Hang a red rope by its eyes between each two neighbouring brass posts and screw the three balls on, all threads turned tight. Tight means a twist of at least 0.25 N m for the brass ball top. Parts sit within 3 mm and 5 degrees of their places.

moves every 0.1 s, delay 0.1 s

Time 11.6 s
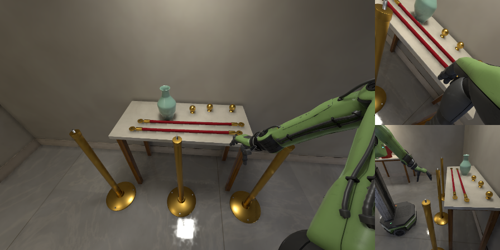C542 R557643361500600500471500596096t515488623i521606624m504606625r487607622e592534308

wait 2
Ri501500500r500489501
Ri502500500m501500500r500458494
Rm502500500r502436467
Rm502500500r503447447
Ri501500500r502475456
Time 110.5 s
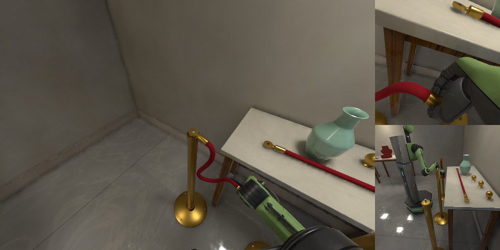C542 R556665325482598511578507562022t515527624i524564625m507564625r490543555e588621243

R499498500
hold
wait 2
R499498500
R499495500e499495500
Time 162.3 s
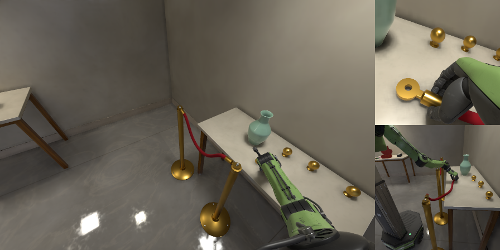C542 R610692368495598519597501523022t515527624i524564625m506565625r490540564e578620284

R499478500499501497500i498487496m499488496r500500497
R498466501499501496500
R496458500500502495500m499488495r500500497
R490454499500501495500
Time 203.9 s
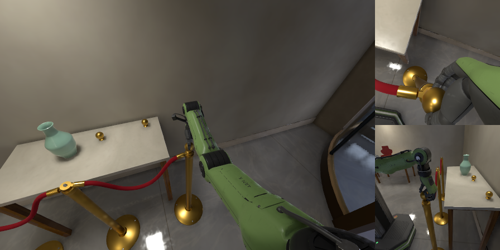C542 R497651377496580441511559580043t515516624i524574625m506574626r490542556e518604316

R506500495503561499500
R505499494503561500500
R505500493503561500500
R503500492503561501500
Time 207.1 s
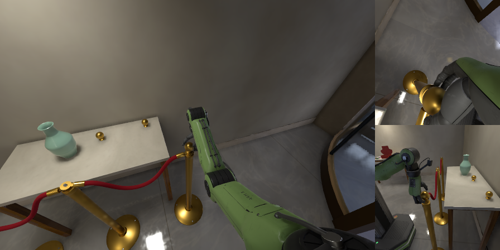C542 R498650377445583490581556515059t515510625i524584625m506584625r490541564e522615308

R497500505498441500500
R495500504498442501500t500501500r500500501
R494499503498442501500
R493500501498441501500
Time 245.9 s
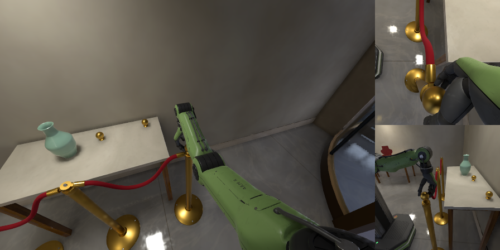C542 R497651377556581483422559522058t515513624i523586626m506587625r490540565e512604315

Rt499487500i500505500
Rt500494500
Rt500505500i500496500m500496500
Rt500506500m500495500
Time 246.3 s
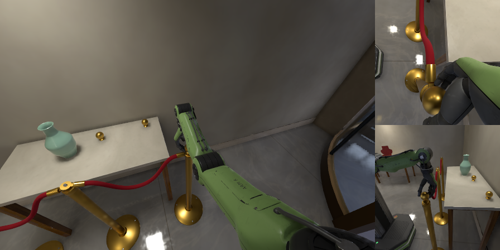C542 R497651377557581483422559522066t515506624i524587626m506587625r490540566e512603315

Ri500496500m500495500
Rt500504500i500496500m500495500
Rt500504500i500495500m500495500
Rt500504500m500495500
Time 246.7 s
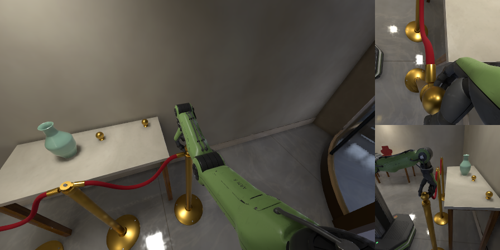C542 R497651377556581483422559522055t515512624i524583626m506581625r490540566e512603315

Rt500504500i500495500m500498500
Rt500504500i500495500m500500499
Rt500504500i500499500m500501500
Rt499500500i500499500m500499500
Rt501511498i499493499m500493499r500500499
Rt502523495i499486498m500487497r500500497
R500500500500503500500t503531491i498482496m500484495
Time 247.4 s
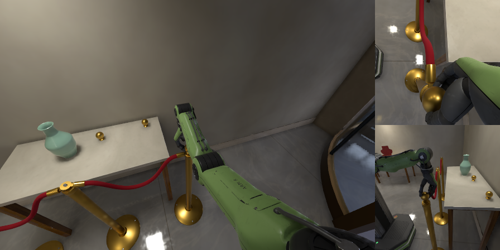C542 R497652377556581483422559522045t515518624i524578626m506578625r490540565e512603315

R501501502500517499500t502529492r500500497
R501502503500532499500t503531491i498482496m500484495r500500497
R503501505501544499500m499484496
R505501506501550498500t510531491r500500497
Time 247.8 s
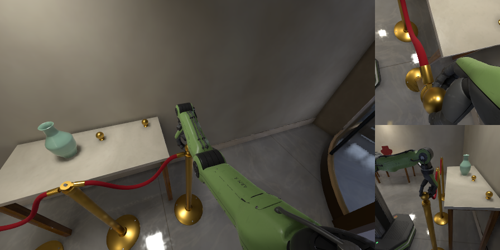C542 R497652377547580463437560549042t507519623i525575625m507577625r490540561e514601317

R506501505501553498500t515531492r500501497
R506501503501554498500t519530492
R506501501502555498500t523530492i496483496r500501497
R504502497502553499500
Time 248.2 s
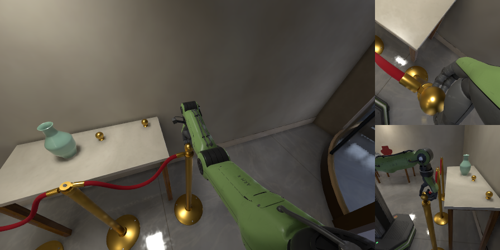C542 R497651378516580442481560577037t503522622i525575625m506573624r490541558e516601318

R503502496502549499500t523529491m500490497r500501498
R502502495501543499500
R500502496500528499500t528527492i495482496m500489497r500502499
Rt514523495i497486497
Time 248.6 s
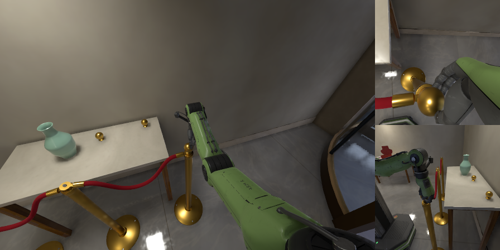C542 R498651378480581445532558575030t502527621i525574625m506570624r490542556e519606316

hold
R493504498
Rt513516497i499489498m500493498
Rt505505500i500496500m500498500
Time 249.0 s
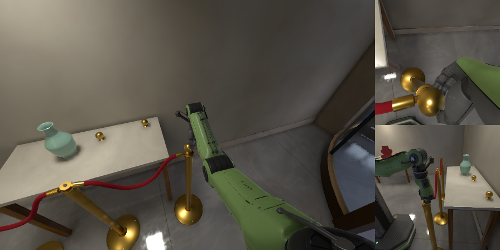C542 R498651378478581446536558573029t500528621i524574625m506570624r490544555e520607315

R495504498t501499500i500501500m500501500
Rt501498500i500502500m500502500
Rt502497500i500504500m500503500
R496502498t503496501i500504500m500504500
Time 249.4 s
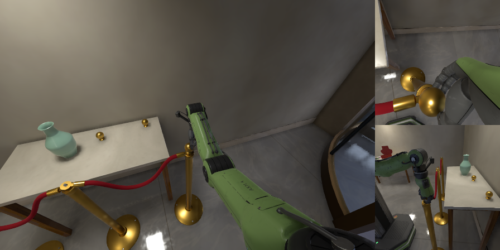C542 R499652378478581446537558573036t497525620i525577625m505574624r490544555e521607315

Rt510484503i500512500m501513501r500498504
R498500499500500500500t513478503i499512500m501519500r500499505
Rt516478502i499508500m501512501r500499505
Rt511490501i499502500m500504500r500499506
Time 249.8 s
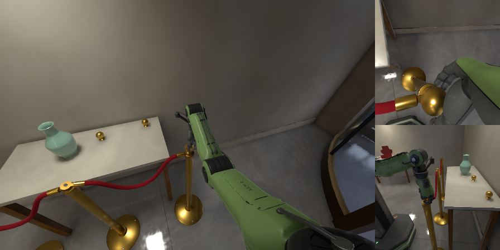C542 R498652377478581446537558573066t508508623i524588625m506588625r490542559e520607315

R500498499t505500501i500499500
R500483499501499500500t501504501m500498500r500499504
R501467500502498500500r500499503
R509459499507493500500t500502500
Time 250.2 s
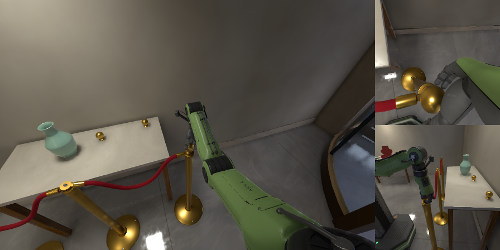C542 R498648377478582447536558574070t515504624i524588625m506589625r490541565e520607314

R520462498511487499500
R533475496514482496500
R542487496514479493500
R545497496514477490500
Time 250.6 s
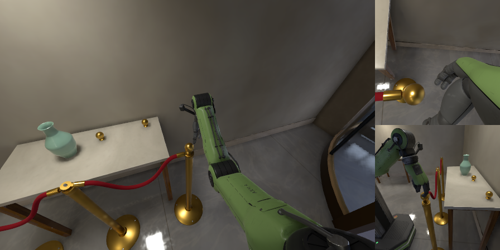C542 R508635377490590458522543588068t515505624i524588625m506588625r490540566e525611313

R544499496513477487500
R542500495513478486500
R540500495512479485500
R539500495512479484500
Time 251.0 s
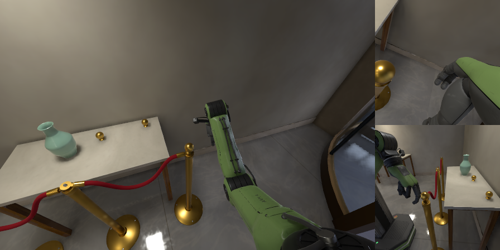C542 R527634376518596478497523597068t515505624i524588625m506588625r490540566e538619305

R538501496511480482500
R536501496509480481500
R535501496507480480500
R534502496506481479500
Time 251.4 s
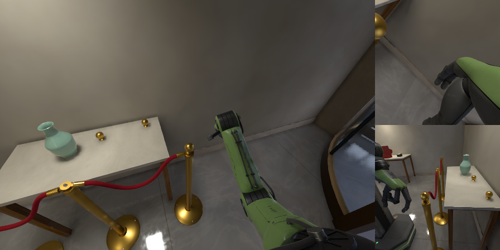C542 R544634375545589501473513596068t515505624i524588625m506588625r490540566e551624296

R534502495505482479500
R533502496503482479500
R532502496502483479500
R528502497500486481500
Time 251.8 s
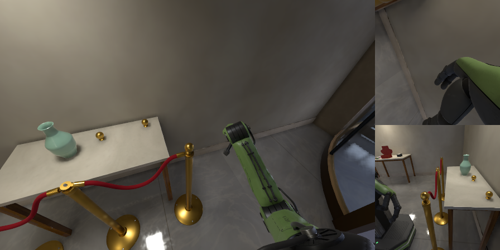C542 R558634374567571521453518587068t515505624i524588625m506588625r490540566e565625286

R523502498499489484500
R513501499499493490500
R505501499
hold
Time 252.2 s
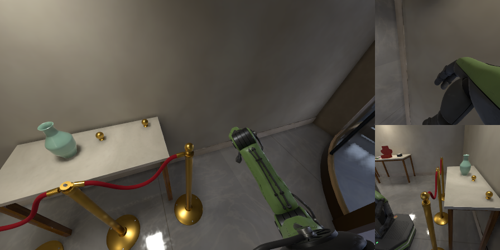C542 R566635374576557531446528579068t515505624i524588625m506588625r490540566e573624281

hold
hold
B503500505
B508500515
R499500501 B514500527
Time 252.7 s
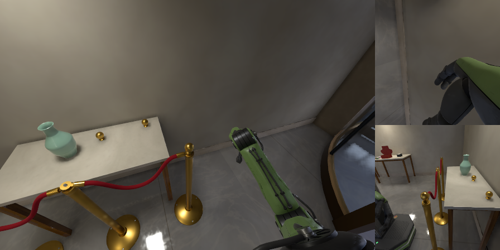C542 R566634374576557531446528580068t515505624i524588625m506588625r490540566e573624283

B519501538
R498500503 B524501547
R498500501 B529501556
B533502563
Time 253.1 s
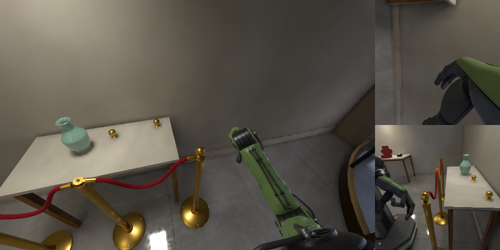C542 R566634374576558531446528579068t515505624i524588625m506588625r490540566e573624281

R498500501 B537502572
B540503576
B542503580
B543503582
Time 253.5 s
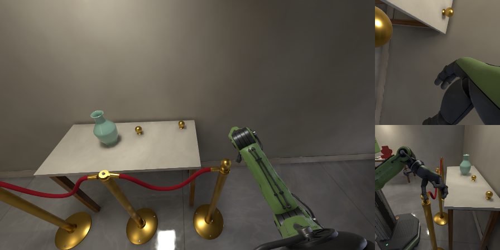C542 R566634374575558531446528579068t515505624i524588625m506588625r490540566e573624281

B544503583
B544504584
B542504582
B540503576
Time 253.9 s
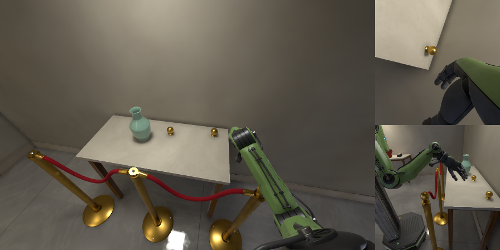C542 R566634374576558531446528579068t515505624i524588625m506588625r490540566e573624281

B538503569
R500499498 B535503565
B531502559
B526502549
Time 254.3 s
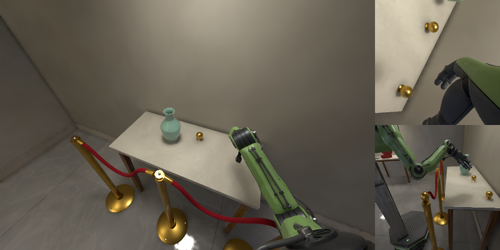C542 R566634374576558531446528579068t515505624i524588625m506588625r490540566e573624281

B521501539
R501499498 B516501530
B510501519
R501500498 B504501510
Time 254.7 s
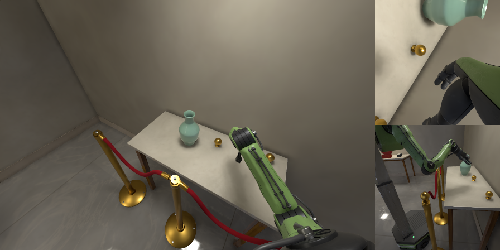C542 R566634374576558531446528579068t515505624i524588625m506588625r490540566e574624281

R501500498
hold
hold
hold
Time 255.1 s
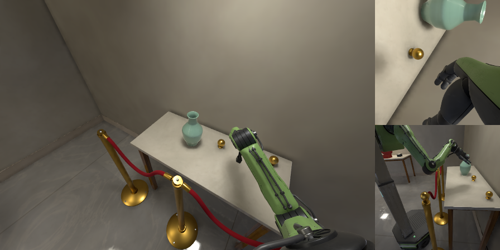C542 R567634374576557531446528580068t515505624i524588625m506588625r490540566e574624281

hold
hold
hold
R513510501499502498500
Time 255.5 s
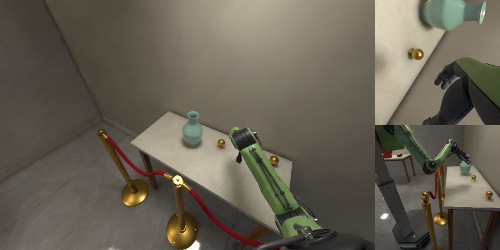C542 R567635374576557531446528579068t515505624i524588625m506588625r490540566e574624281

R528522503498504497500
R540531504497505496500
R546535505497506497500
R549538505498506497500
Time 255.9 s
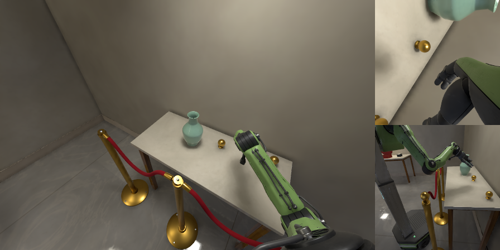C542 R579644375580555525452533581068t515505624i524588625m506588625r490540566e579621279

R550539505499506498500
R550538504501505499500
R550537504502505501500
R547535504503505502500
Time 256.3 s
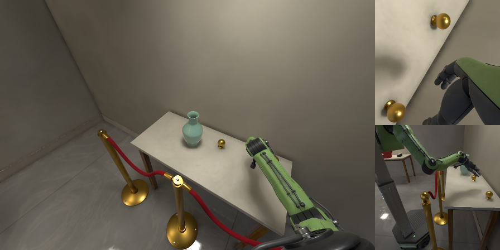C542 R597658377582554518459535584068t515505624i524588625m506588625r490540566e583619278

R542531504503505502500
R533525503504504503500
R524519502504503503500
R514510501
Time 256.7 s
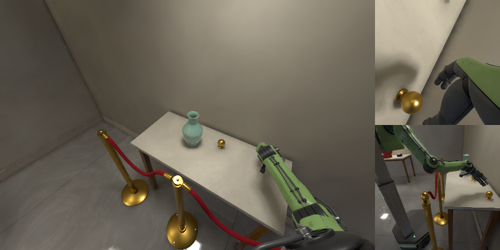C542 R615671378582556514464530588068t515505624i524588625m506588625r490540566e584617280

hold
hold
hold
R503506501
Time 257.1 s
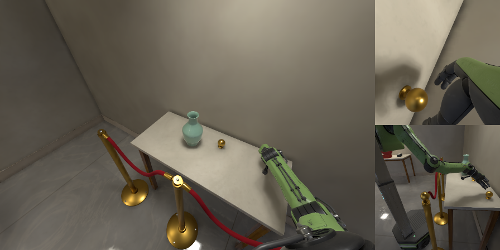C542 R618674378581556514465528590068t515505624i524588625m506588625r490540566e584617281

R507513502
R510518503
R511518503499499500500
R510517502
